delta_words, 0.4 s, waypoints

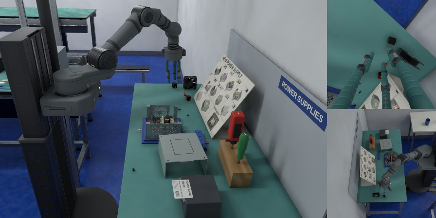R 80 610 1479, 6 100 5, 17 -6 98, 47. Base. Camera 688, 1 48 88, 100 -3 0

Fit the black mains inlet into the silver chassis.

R right 10 down 11 away 57 ccw 17 tipright 2 B500500500
